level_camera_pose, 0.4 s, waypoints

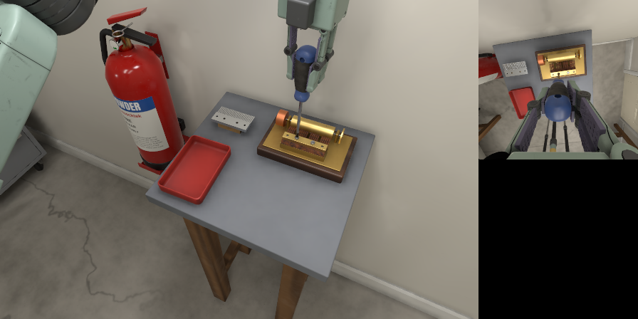R 91 324 440, 1 100 0, 82 0 -58, 31. Base. Camera 547, -4 78 62, 100 5 0
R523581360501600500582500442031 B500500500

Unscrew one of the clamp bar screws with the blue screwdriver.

R523582360500600500594500535021
